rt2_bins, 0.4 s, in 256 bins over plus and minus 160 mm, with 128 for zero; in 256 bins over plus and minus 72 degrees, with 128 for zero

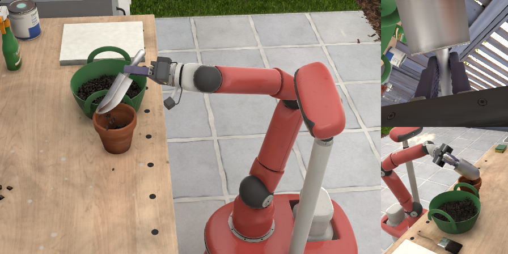R 459 -55 1116, 94 -33 -6, 27 65 71, 16. Camera 433 1193 2030, -9 -73 -67, -99 10 2

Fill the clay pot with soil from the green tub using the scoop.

0 127 128 128 124 123 135 255
